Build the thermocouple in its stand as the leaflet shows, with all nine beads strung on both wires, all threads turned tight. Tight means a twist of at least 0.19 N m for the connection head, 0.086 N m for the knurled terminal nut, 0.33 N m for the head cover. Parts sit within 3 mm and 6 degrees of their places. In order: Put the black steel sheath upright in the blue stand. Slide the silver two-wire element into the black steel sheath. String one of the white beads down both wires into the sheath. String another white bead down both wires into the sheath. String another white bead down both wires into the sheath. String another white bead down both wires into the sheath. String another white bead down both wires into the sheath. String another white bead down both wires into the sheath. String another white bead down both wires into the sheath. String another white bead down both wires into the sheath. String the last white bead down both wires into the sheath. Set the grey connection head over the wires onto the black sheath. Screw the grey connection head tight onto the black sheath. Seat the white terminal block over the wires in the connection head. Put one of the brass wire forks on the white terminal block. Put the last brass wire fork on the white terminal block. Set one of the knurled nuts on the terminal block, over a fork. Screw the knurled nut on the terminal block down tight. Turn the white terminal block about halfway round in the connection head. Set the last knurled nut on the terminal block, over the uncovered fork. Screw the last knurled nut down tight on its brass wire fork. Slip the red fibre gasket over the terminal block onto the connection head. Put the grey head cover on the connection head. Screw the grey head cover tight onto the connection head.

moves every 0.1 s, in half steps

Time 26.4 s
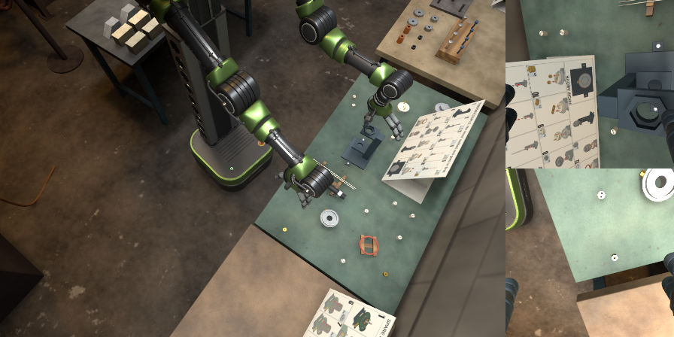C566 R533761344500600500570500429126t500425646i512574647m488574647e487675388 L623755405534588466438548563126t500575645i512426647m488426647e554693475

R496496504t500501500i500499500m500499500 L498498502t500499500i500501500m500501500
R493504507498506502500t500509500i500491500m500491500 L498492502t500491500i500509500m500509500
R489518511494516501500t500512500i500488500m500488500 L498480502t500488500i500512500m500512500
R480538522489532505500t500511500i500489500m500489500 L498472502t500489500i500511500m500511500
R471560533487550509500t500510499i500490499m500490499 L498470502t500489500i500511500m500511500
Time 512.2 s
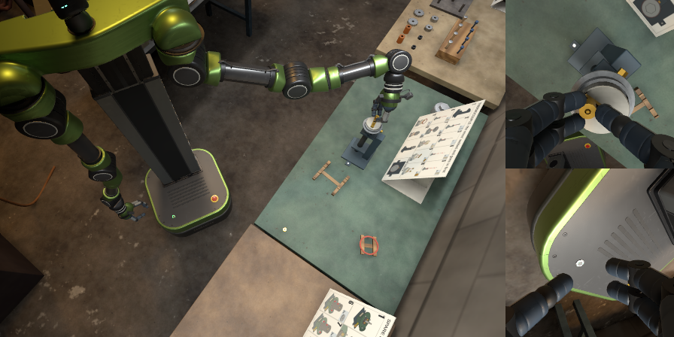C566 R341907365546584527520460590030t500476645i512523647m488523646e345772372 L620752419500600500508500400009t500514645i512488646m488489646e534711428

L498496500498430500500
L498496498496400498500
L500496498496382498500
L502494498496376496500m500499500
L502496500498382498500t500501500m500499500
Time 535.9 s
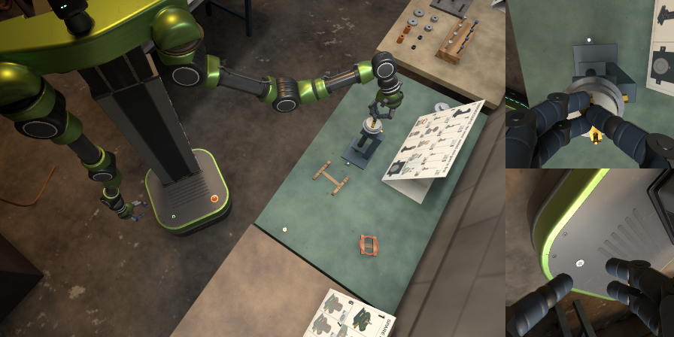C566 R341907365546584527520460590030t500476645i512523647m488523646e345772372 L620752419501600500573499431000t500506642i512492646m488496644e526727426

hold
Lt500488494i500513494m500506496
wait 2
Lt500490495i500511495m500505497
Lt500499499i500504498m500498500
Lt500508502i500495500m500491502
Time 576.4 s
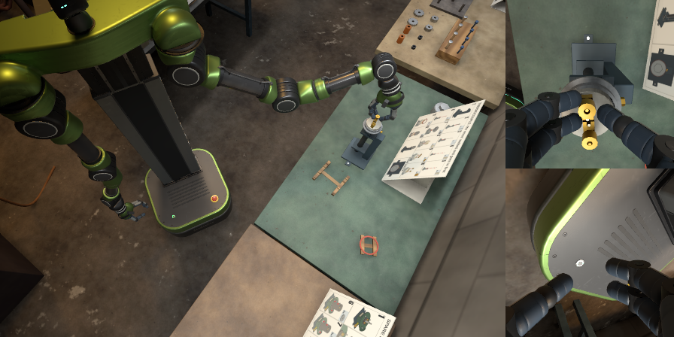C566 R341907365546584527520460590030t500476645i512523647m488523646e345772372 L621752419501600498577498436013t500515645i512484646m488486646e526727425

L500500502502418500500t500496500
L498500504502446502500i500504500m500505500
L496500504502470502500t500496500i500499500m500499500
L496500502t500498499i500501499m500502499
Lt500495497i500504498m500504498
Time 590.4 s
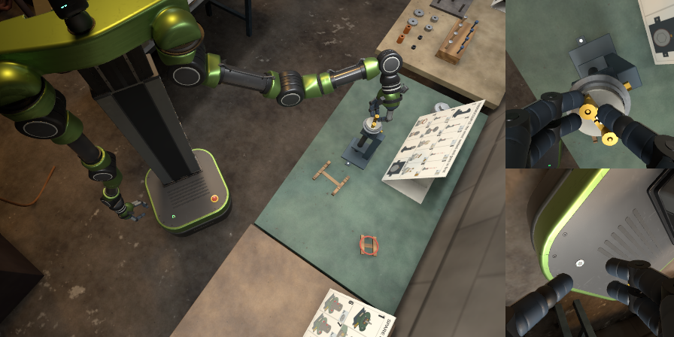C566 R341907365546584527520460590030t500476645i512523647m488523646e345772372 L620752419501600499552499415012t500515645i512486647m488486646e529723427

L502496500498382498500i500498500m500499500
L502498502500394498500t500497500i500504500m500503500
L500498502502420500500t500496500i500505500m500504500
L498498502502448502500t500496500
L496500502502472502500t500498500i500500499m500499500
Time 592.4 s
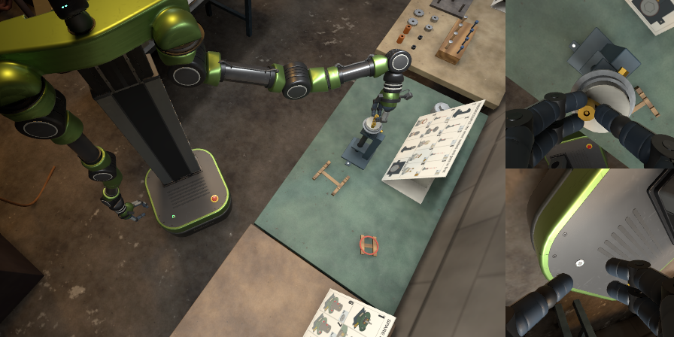C566 R341907365546584527520460590030t500476645i512523647m488523646e345772372 L620752419500600500506500400009t500514645i512488646m488487646e534711428

L498496500498430500500t500505501i500494501m500495501
L500496498496400498500t500502500i500497500m500498500
L502496498494382497500i500499500
L502496498494376497500
L502496500498382498500
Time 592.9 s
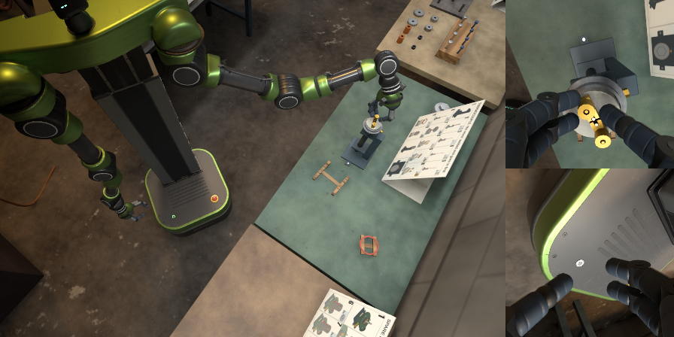C566 R341907365546584527520460590030t500476645i512523647m488523646e345772372 L620752419501600499559499420017t500517645i512483647m488484647e527726426

L502496502500394498500t500496500i500505500m500504500
L500498502502420500500t500495500m500505500
L498498502502448502500t500495500i500506500
L496500502502472502500t500495500i500501500m500505500
L496500502t500495500m500501500
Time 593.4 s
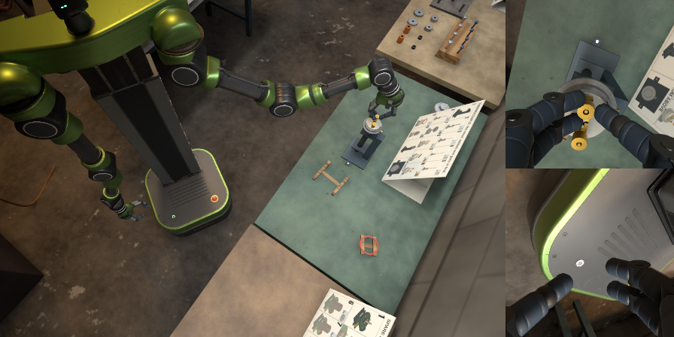C566 R341907365546584527520460590030t500476645i512523647m488523646e345772372 L621752419501600499595499469008t500513645i512488647m488487647e524730422

Lt500499499i500502499m500501499
Lt500496498i500506498m500504498
Lt500493496i500508497m500507497
Lm500506498
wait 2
L498498502500514500500t500493497
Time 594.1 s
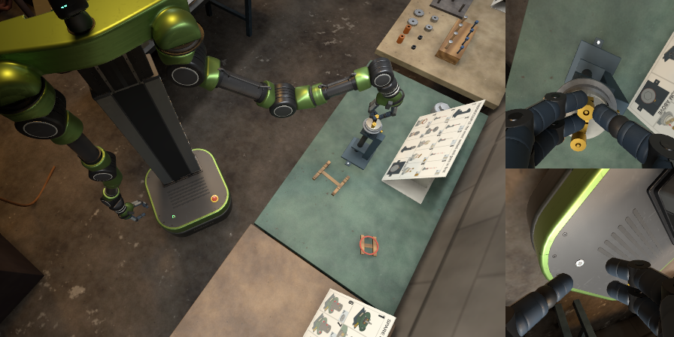C566 R341907365546584527520460590030t500476645i512523647m488523646e345772372 L621753419500600500596500472005t500511645i512489646m488489646e524731422

L498498500500530500500m500506498
L498498500500560498500
L498496500498586498500
L496496498498606498500m500505498
L496494498496616498500
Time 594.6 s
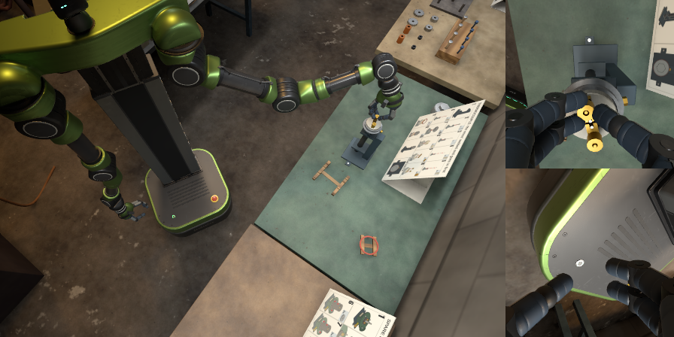C566 R341907365546584527520460590030t500476645i512523647m488523646e345772372 L621753419501600500569500428004t500511645i512489646m488489646e526727425

L494496497496614498500
L494496499496606498500
L494496501498586500500
L494496501500564500500t500495498i500505499m500504499
L496496502502538500500t500498499i500502499m500501499
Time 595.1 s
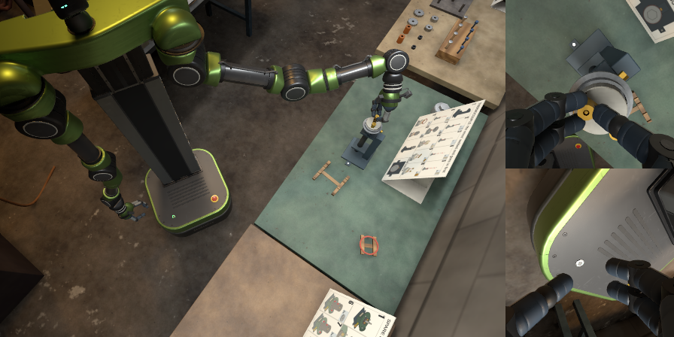C566 R341907365546584527520460590030t500476645i512523647m488523646e345772372 L620753419501600499515499401005t500511645i512489646m488489646e533714429

L496496504502514500500t500501500i500499500m500499500
L498496502502490500500t500502500i500498500m500498500
L498496502500466500500t500503500i500496500m500496500
L498496500498432500500i500497500m500497500
L498496500496404500500
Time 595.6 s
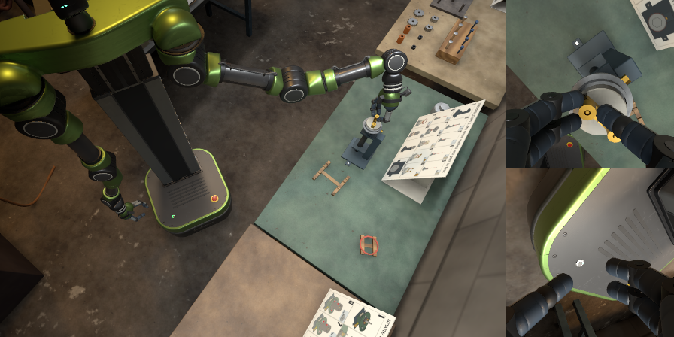C566 R341907365546584527520460590030t500476645i512523647m488523646e345772372 L620752419500600500524500403011t500515645i512486646m488486646e532716428

L498496498496384500500
L500496500496378498500
L502496500498386498500t500501500i500499500
L500498504500398498500t500497500i500504500m500503500
L498498502502424500500i500505500m500504500
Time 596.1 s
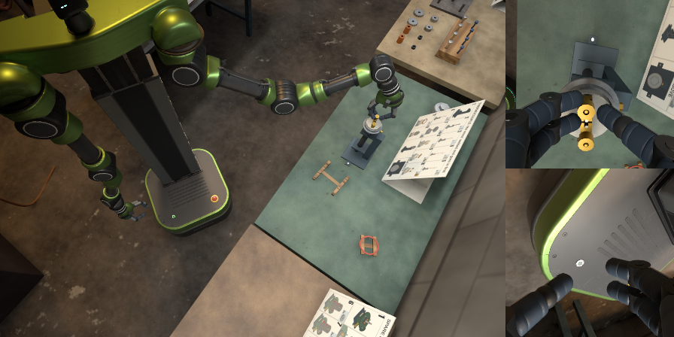C566 R341907365546584527520460590030t500476645i512523647m488523646e345772372 L621752419501600499590498456011t500514645i512486647m488486646e525729424

L496500504502450502500t500496501
L496500502502472502500t500499501i500501500m500499501
L496502502502490502500t500498499i500502499m500501499
L496500500502510500500t500494497i500504498m500504498
L498500500500530500500t500492496i500506498m500506498
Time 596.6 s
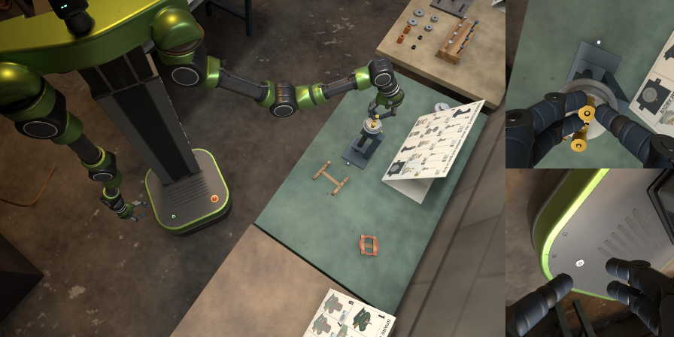C566 R341907365546584527520460590030t500476645i512523647m488523646e345772372 L621753420500600500595500468007t500513645i512489646m488488646e524730422

L498498500500560498500i500505498
L496496500498586496500i500506498m500505498
L496494500498606496500t500496498i500503499m500503499
L496494498496614496500t500495498i500504499m500504499
L494494497496614498500t500494498
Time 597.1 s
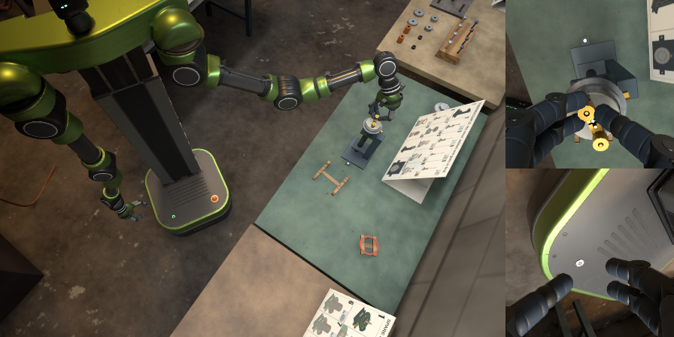C566 R341907365546584527520460590030t500476645i512523647m488523646e345772372 L620753419501600499556499417006t500512645i512490646m488489646e527725426

L492494499498606500500t500493497i500505498m500505498
L492496501500586500500
L494496501502564502500t500494498i500504498m500504499
L496496502502538502500t500497499i500502499m500501499
L496496502502516502500t500502500i500497500m500498500
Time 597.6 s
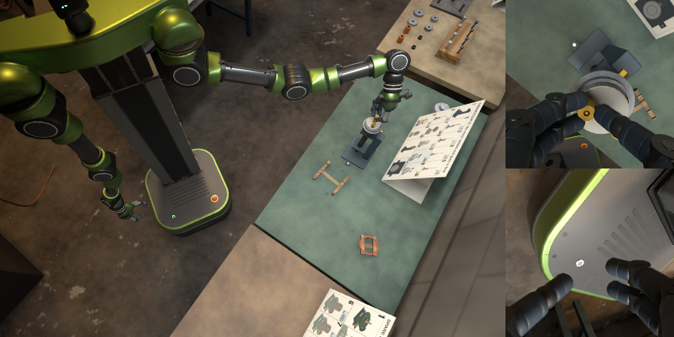C566 R341907365546584527520460590030t500476645i512523647m488523646e345772372 L620753419500600500508500400006t500512645i512490646m488489646e533712428

L498496502500490500500t500504501i500494501m500495501
L498496502500466500500t500505501
L498496500498432500500i500495501m500496501
L498496498496404498500t500502500m500498500
L500496498496384498500i500499500
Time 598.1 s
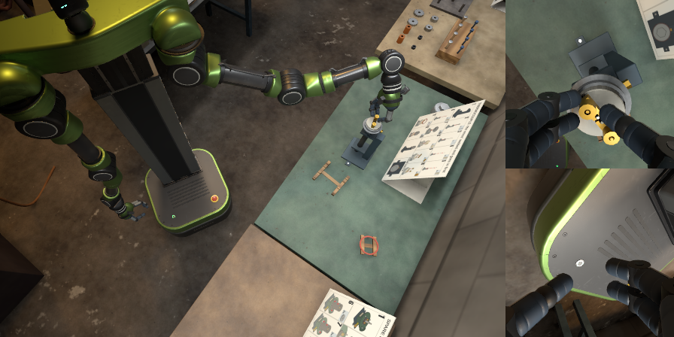C566 R341907365546584527520460590030t500476645i512523647m488523646e345772372 L620752419500600499546499411017t500517646i512484647m488484647e530719428

L502496500496378496500
L502496502498384498500
L500498502500398498500t500496500i500505500m500504500
L500498502502424500500t500495500i500506500m500505500
L498498502502450502500m500505500
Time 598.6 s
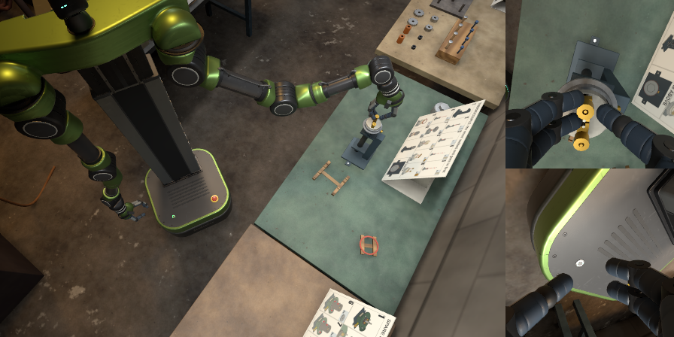C566 R341907365546584527520460590030t500476645i512523647m488523646e345772372 L621752419501600499592499461011t500515645i512486647m488486647e524730423

L496500502502472502500t500495500i500502499m500505500
L496500502502490502500t500495500m500505500
L496500502500510500500t500498499i500503499m500502499
L496500502500530500500t500496497i500506498m500503498
L496498500500560498500t500493496i500508498m500505497
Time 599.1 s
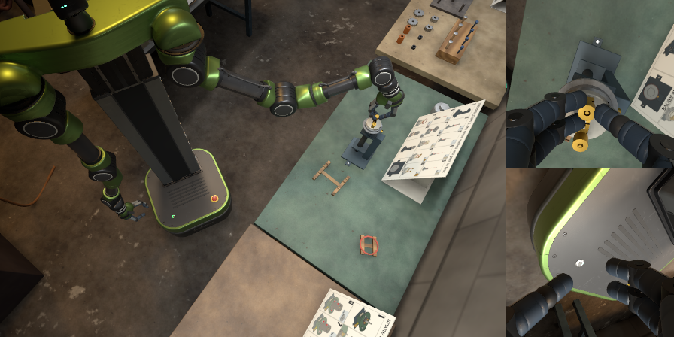C566 R341907365546584527520460590030t500476645i512523647m488523646e345772372 L621753419500600500593500462006t500512645i512490646m488489646e524730423

L498496498498586496500t500492496
L498496498498606496500
L496494498496614496500
L494494497498614498500m500505498
L494494499498606500500
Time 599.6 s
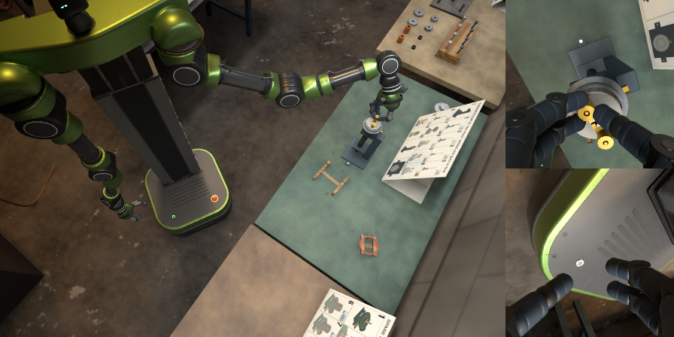C566 R341907365546584527520460590030t500476645i512523647m488523646e345772372 L620753419501600499542499409004t500511644i512490647m488490646e529722427

L494496501500586500500
L494496501500564502500t500495498i500505498m500504499
L494496503502538502500t500498499i500502499m500501499
L496496504502516502500t500501500i500499500m500499500
L496496502500490500500t500502500i500498500m500498500
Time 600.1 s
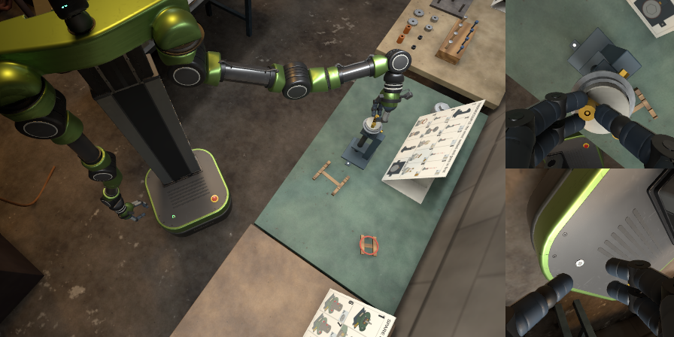C566 R341907365546584527520460590030t500476645i512523647m488523646e345772372 L620753419500600500508500400007t500513645i512489647m488489646e534711428

L496496502500466500500t500503500i500496500m500496500
L498496500498432500500
L500496498496404498500
L500496498496384498500i500498500
L502496498496378498500i500498500m500499500
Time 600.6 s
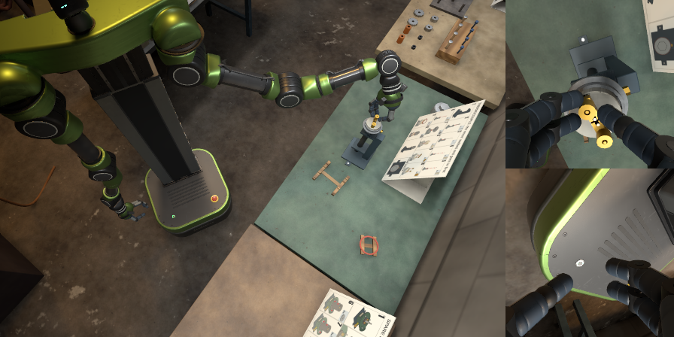C566 R341907365546584527520460590030t500476645i512523647m488523646e345772372 L620752419500600499561499421013t500516645i512485647m488485646e529722427

L502496500498386498500t500501501
L502498502500398498500t500498501i500505500m500503501
L500498502502424500500t500496501
L496500502502448502500t500495500m500504500
L496500502502472502500t500494500i500501500m500501500
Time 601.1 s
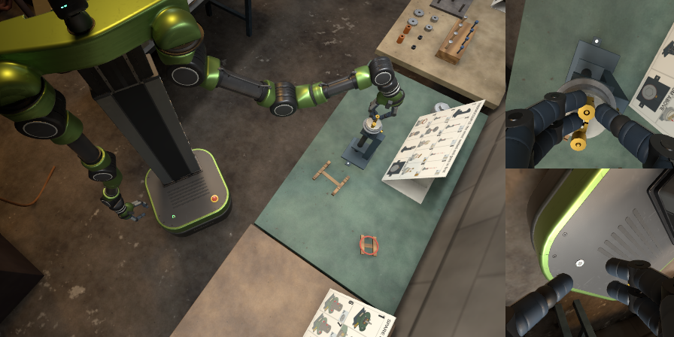C566 R341907365546584527520460590030t500476645i512523647m488523646e345772372 L621752419500600499595499469008t500513646i512489647m488487647e524730423

L496500502t500498499i500502499m500502499
Lt500495497i500504498m500505498
Lt500493496i500507497m500508497
Lt500491496
Lt500492497
hold
Lt500493497m500505498
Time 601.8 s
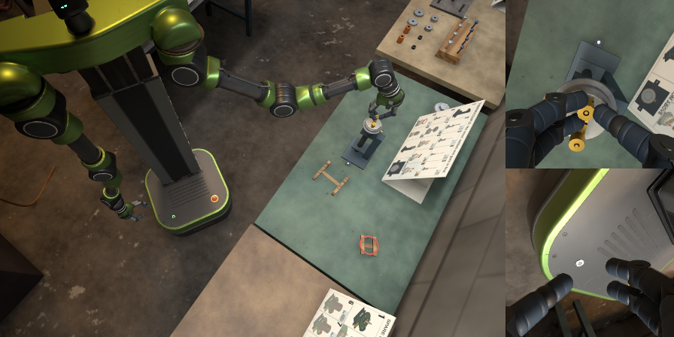C566 R341907365546584527520460590030t500476645i512523647m488523646e345772372 L621753419500600500596500472005t500512645i512490646m488489646e524730422

L496498502500508500500t500495498i500504499m500504499
L496496500500520500500
L498496500500546498500
L498496500498576496500
L498494498498600496500
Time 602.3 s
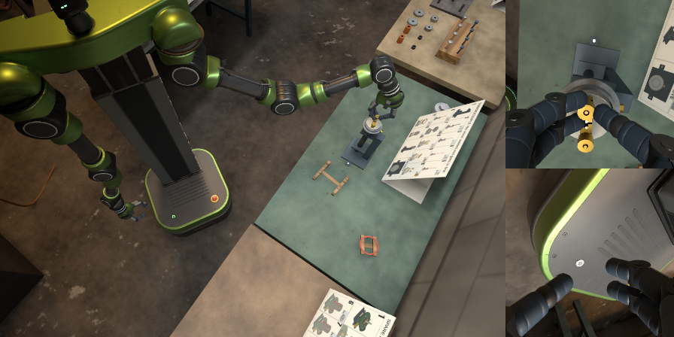C566 R341907365546584527520460590030t500476645i512523647m488523646e345772372 L621753419501600500584500445005t500512645i512490647m488489647e525729424

L498494498498616496500t500494498i500506498m500505498
L496494498498618498500t500493498
L494494497496616498500t500492497i500507497m500506498
L492494499498600500500
L492496501500578502500
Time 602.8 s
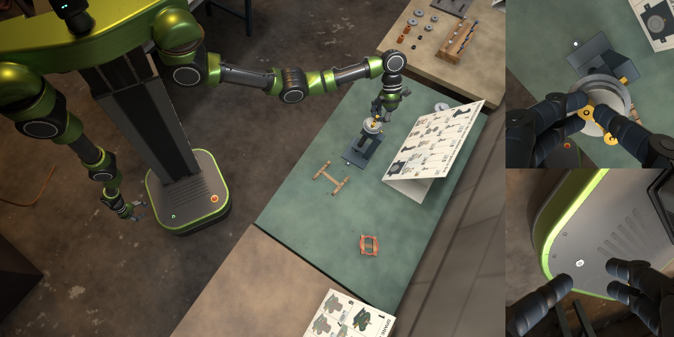C566 R341907365546584527520460590030t500476645i512523647m488523646e345772372 L620753419501600499526499403004t500511645i512490646m488489646e531717428

L494496503502552502500t500496499i500503499m500503499
Lt500500501i500500501m500499500
L496496504502502500500t500502500i500498500m500498500
L496496502500478500500t500502500i500497500m500497500
L496496502498448500500t500503499i500496499m500496500
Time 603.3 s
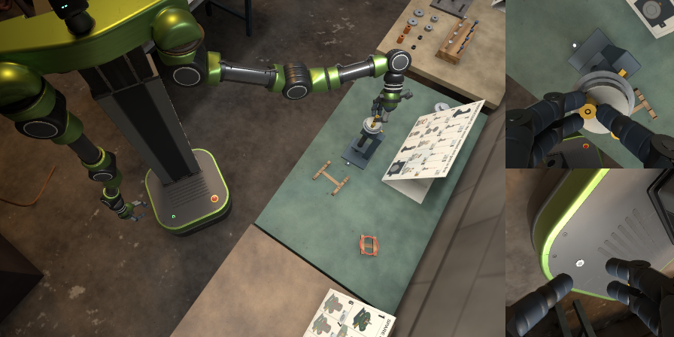C566 R341907365546584527520460590030t500476645i512523647m488523646e345772372 L620752419500600500511500401010t500514646i512488647m488488646e534711428

L498496500496414500500
L498496498496390498500t500502499
L500496498496376498500
L502496498498378498500i500499500
L502496502498386498500
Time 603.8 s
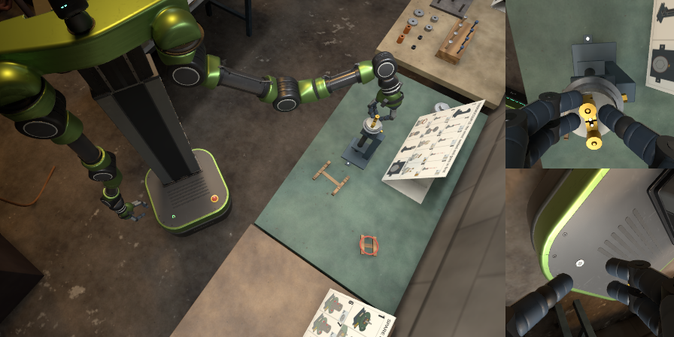C566 R341907365546584527520460590030t500476645i512523647m488523646e345772372 L620752419501600499573499432014t500516645i512485646m488485647e527727426

L500498502500408498500t500497501i500504501m500505500
L498500504502434500500
L496500504502460502500t500496500m500505500
Lt500495500i500506500m500505500
L496500502502500502500t500499500i500506500m500500499
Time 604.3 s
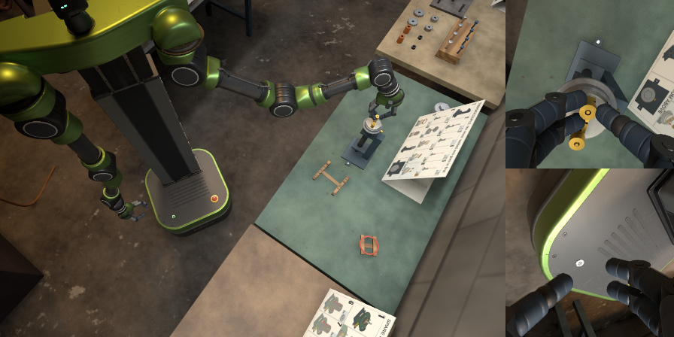C566 R341907365546584527520460590030t500476645i512523647m488523646e345772372 L621752420500600499596499472007t500514646i512489647m488489647e524731422

L496500500502520500500i500502499m500501499
L496498500500546500500t500496498i500503498m500503499
L498498498498576498500t500492496i500505497m500506498
L498496498498600496500t500491496
L496494498498616496500i500506498
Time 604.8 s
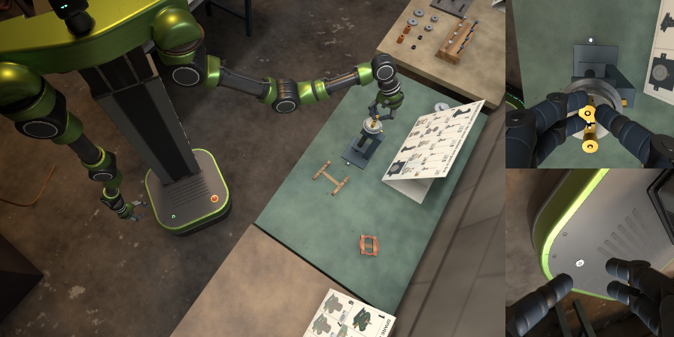C566 R341907365546584527520460590030t500476645i512523647m488523646e345772372 L621753419500600500579500439005t500513645i512490647m488491646e526728425

L494494497496618496500i500506497m500506498
L492494497496614498500t500492497i500507497
L492496499498600500500
L494496501500578502500
L494498501502552502500t500493497i500505498m500505498
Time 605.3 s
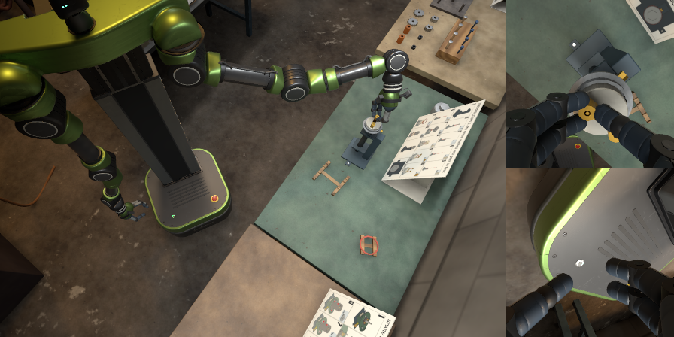C566 R341907365546584527520460590030t500476645i512523647m488523646e345772372 L620753419500600499511499401005t500513645i512491646m488491646e533714428

L496496504t500498499i500500499m500500499
L496496502502502500500t500503500i500495500m500495500
L496496502500478500500t500504500i500494500m500494500
L498496500500448500500t500504501i500494501m500494501
L498496500496414500500i500496500
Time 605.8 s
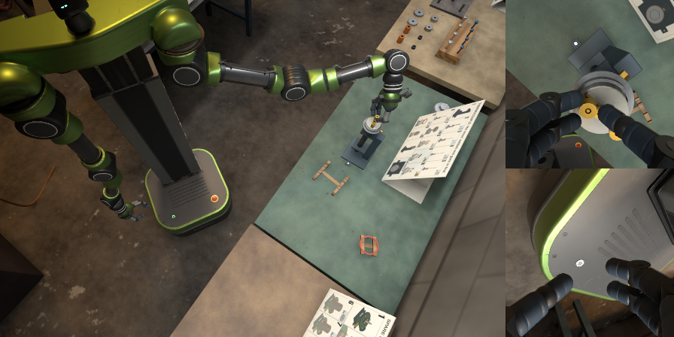C566 R341907365546584527520460590030t500476645i512523647m488523646e345772372 L620752419500600500522500402015t500517645i512485647m488485646e533714428

L500494498496390498500i500498500
L502496498496376498500
L502496500498378496500
L502496502498386498500i500501500
L500498502500408498500t500494500i500505500m500506500
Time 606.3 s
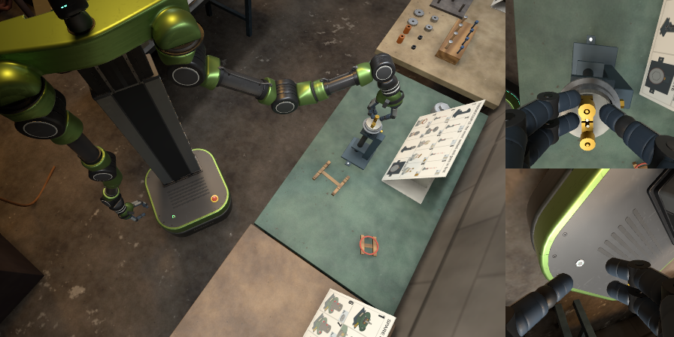C566 R341907365546584527520460590030t500476645i512523647m488523646e345772372 L621752419501600499587498451016t500517646i512484647m488484647e525729425

L498500502502434502500
L496500504502460502500t500494500i500505500
L496500502t500494500i500505500m500506500
L496500502502500500500t500499499i500505500m500501499
L496500502502520500500t500497499i500501500m500502499
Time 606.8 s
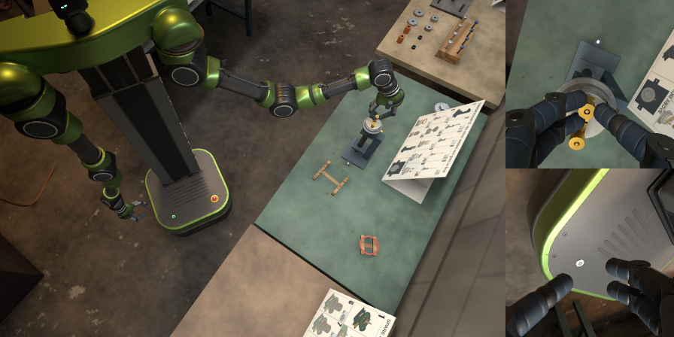C566 R341907365546584527520460590030t500476645i512523647m488523646e345772372 L621752419501600500595499470006t500513647i512489647m488489647e524730422

L496500500500546500500t500493497i500503498m500504498
L498498500500576498500t500490496i500505498m500507498
L498496498498600496500t500489495i500506497m500507497
L496494498496616496500i500507497
L494494497496620498500
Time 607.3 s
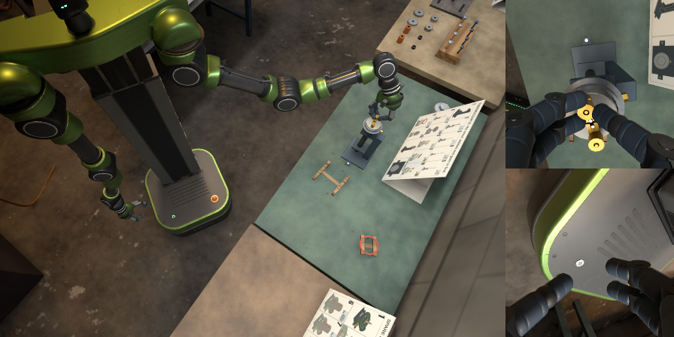C566 R341907365546584527520460590030t500476645i512523647m488523646e345772372 L621753419501600500561499421004t500511645i512489647m488490647e527726426

L494494499498616498500
L492494499498600500500
L494496501500576502500
L494496503502550502500t500496499i500504499m500504499
L496496504502528500500t500501500i500501500m500501500
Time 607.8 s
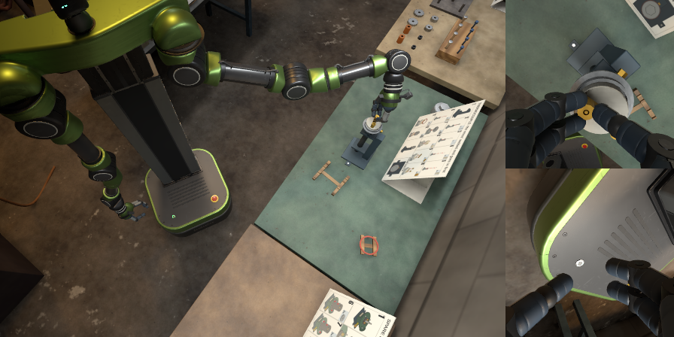C566 R341907365546584527520460590030t500476645i512523647m488523646e345772372 L620753419500600499508499400004t500511645i512489647m488490647e534712428

L496496504502504500500t500501500i500498500m500498500
L496496502500478500500t500502500i500497500m500497500
L498496500498448500500t500503500i500496500m500495500
L498496498496414500500t500503499i500496500
L500494498496390498500
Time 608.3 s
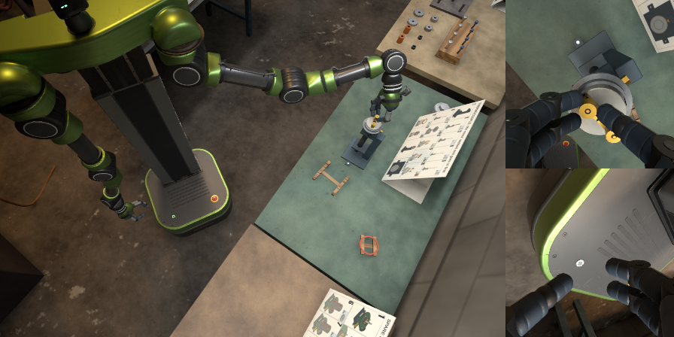C566 R341907365546584527520460590030t500476645i512523647m488523646e345772372 L620752419500600499536499407013t500516646i512485647m488485647e531717428

L502496498496376498500
L502496500496378498500t500501500
L502498502498386498500
L500498502500408500500t500496501i500506500m500506500
L498500502502434500500
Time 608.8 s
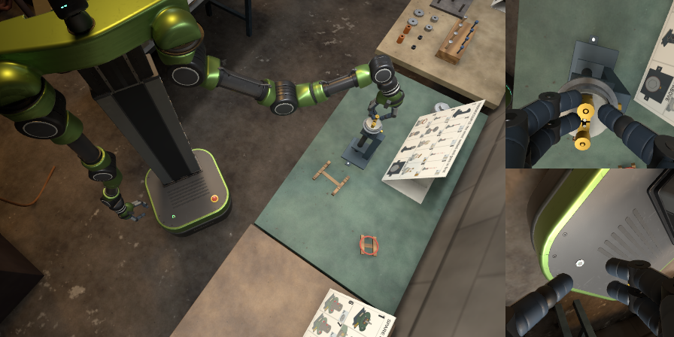C566 R341907365546584527520460590030t500476645i512523647m488523646e345772372 L621752419501600499592498460012t500515646i512486647m488486647e525730424

L496500502504460502500t500495500
L496500502t500494499i500500499m500501499
Lt500496498i500502499m500503499
Lt500493497i500505498m500505498
Lt500492496i500509497m500508497
hold
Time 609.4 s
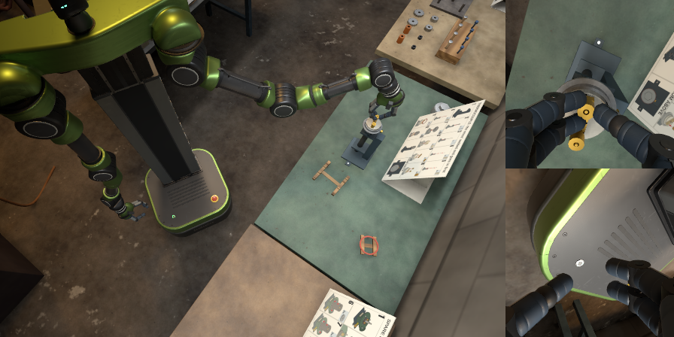C566 R341907365546584527520460590030t500476645i512523647m488523646e345772372 L621753419500600500596500472005t500512645i512489646m488490646e524730422

Lt500492496
Li500507498
L496498502500502500500t500492497
L496498502498514500500
L496498502498532498500
L498496500498562498500
L498494498498592496500
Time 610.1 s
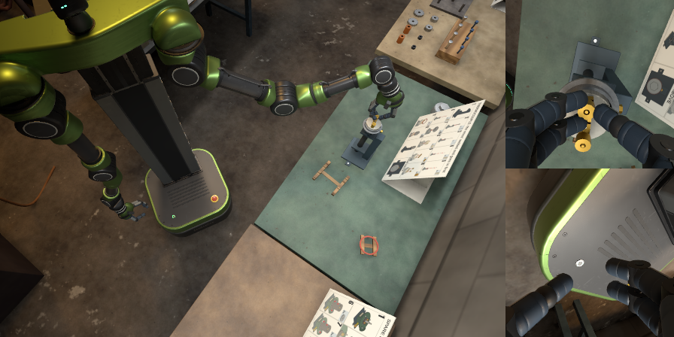C566 R341907365546584527520460590030t500476645i512523647m488523646e345772372 L621753419500600500587500451004t500512645i512490647m488491646e525730423

L498494498498612496500
L496494498496622496500t500493498i500505498m500504499
L494494497496620498500t500492497i500506497m500505498
L492494499496612498500
L492496499498590500500
